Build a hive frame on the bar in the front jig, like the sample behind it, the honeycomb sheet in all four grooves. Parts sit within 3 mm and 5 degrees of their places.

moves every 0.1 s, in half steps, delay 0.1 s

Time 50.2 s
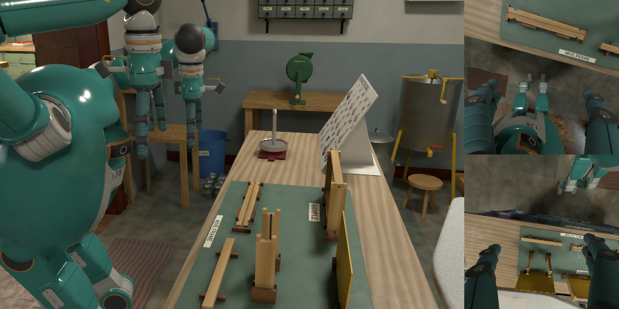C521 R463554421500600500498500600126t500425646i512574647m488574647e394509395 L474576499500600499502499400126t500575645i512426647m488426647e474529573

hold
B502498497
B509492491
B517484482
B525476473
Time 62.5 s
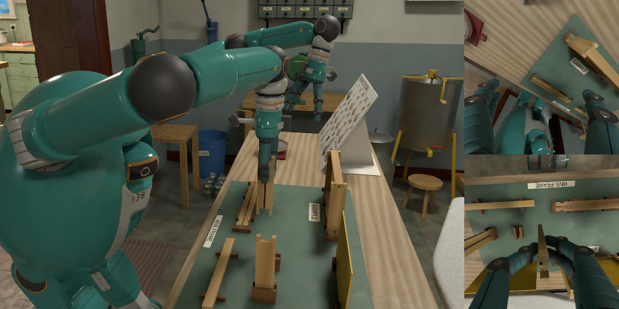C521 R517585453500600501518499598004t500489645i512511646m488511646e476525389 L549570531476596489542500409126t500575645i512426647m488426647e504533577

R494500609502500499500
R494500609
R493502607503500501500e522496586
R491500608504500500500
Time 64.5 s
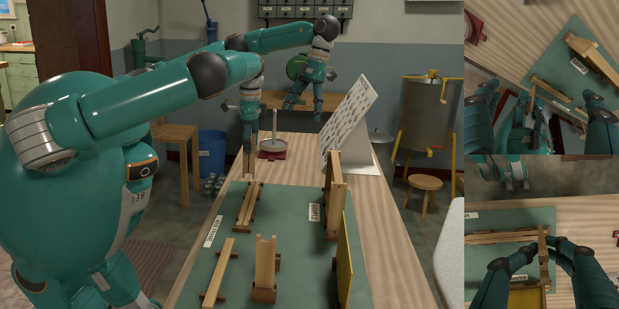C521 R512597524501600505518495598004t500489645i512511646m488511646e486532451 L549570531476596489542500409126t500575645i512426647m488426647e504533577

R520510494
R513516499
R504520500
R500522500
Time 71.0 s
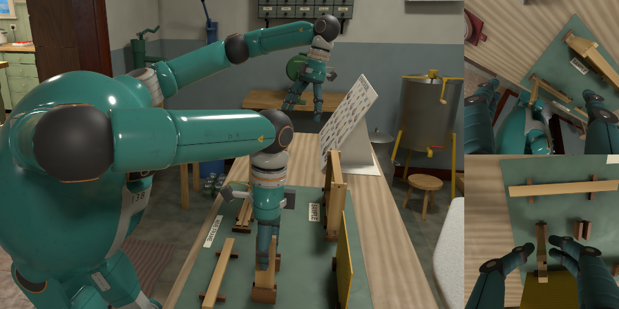C521 R514605404500600500518500598021t500480645i512518647m488518647e453536361 L549570531476596489542500409126t500575645i512426647m488426647e504533577

Rt500505500i500494500m500494500
Rt500504500i500495500m500495500
Rt500504500i500495500m500495500
Ri500494500m500494500
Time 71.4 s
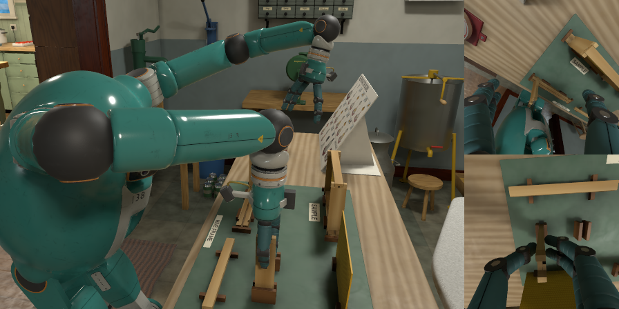C521 R514605404500600500518500598009t500486645i512512647m488512647e453536361 L549570531476596489542500409126t500575645i512426647m488426647e504533577

Rt500503499i500497499m500497499
Rt500510495i500493496m500493496
Rt500516492i500489494m500489494
Rt500517492i500488494m500488494
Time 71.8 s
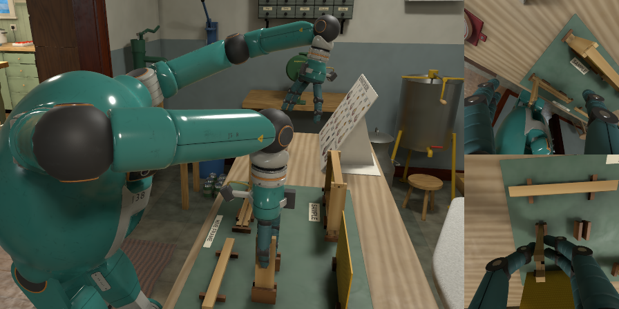C521 R514605404500600500518500598006t500487645i512510647m488510647e453536361 L549570531476596489542500409126t500575645i512426647m488426647e504533577

hold
Ri500488495m500488495
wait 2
R500478500
R500456500
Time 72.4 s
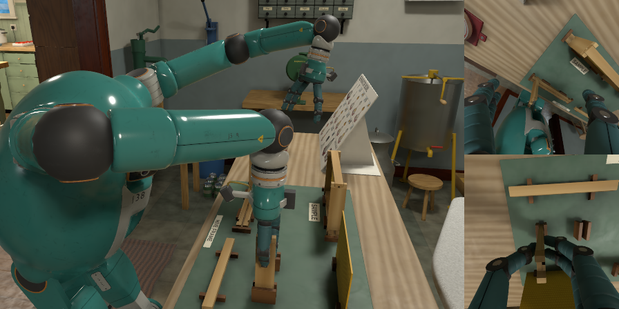C521 R514605404500600500518500598004t500488645i512510646m488510646e453536361 L549570531476596489542500409126t500575645i512426647m488426647e504533577

R500432500
R499422506
R496428531
R491448560e520472523
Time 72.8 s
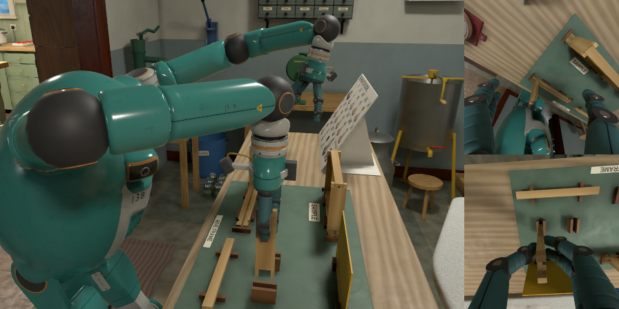C521 R514590405500600500518500598004t500488645i512510646m488510646e452532362 L549570531476596489542500409126t500575645i512426647m488426647e504533577

R488472584e530478528
R486492597503500501500e538484533
R485504602e543488537
R485500602e544486543
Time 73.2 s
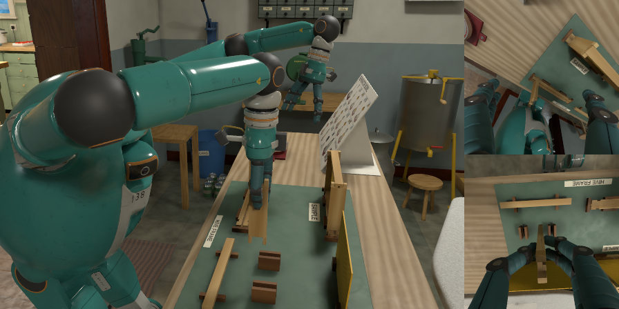C521 R511585424500600501518499598004t500488645i512510646m488510646e458528368 L549570531476596489542500409126t500575645i512426647m488426647e504533577

R485500602502500499500e545484547
R484500601504500500500
R485500602
R487500601
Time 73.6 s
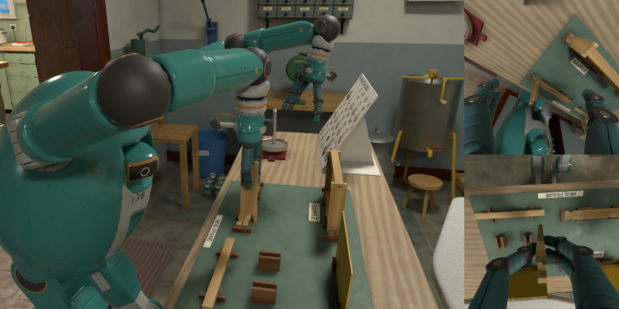C521 R507585446500600503518497598004t500488645i512510646m488510646e467525378 L549570531476596489542500409126t500575645i512426647m488426647e504533577

R487502601503500501500e541488567
R485506595e535490565
R489524571502500499500e530504550
R495542544e523514533
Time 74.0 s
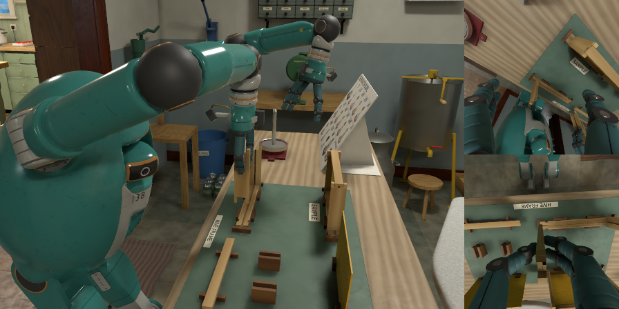C521 R504586466500600504518496598004t500488645i512510646m488510646e477523393 L549570531476596489541500409126t500575645i512426647m488426647e504533577

R498550518503500501500e516520514
R499540506
R500522500
hold
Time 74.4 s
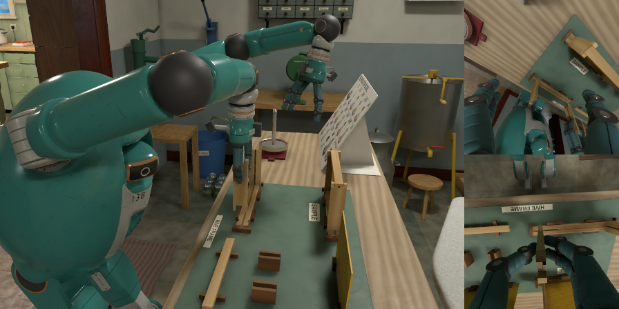C521 R504595470500600505518495598004t500488645i512510646m488510646e480526397 L549570531476596489541500409126t500575645i512426647m488426647e504533577

hold
R509512499497500499500
R516522499493500500500
R512526500
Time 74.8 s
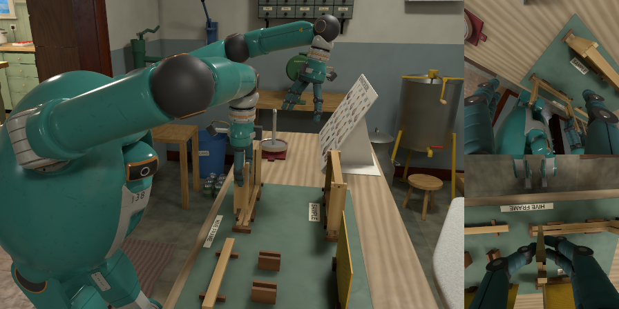C521 R505597470500600503518497598004t500488645i512510646m488510646e481527398 L549570531476596489542500409126t500575645i512426647m488426647e504533577

R504522500
R500522500
R498522501
R500522500
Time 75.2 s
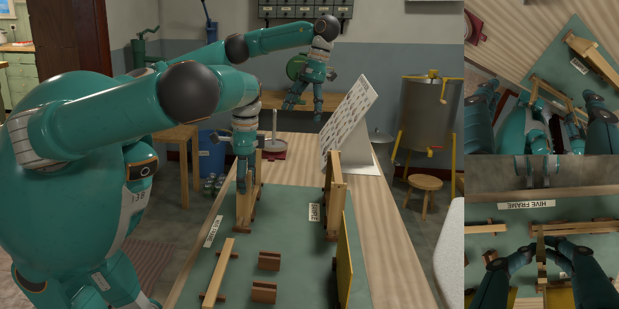C521 R506602470500600502518498598004t500488645i512510646m488510646e483530399 L549570531476596489542500409126t500575645i512426647m488426647e504533577

R500520500
R500512500
hold
R499504498
hold
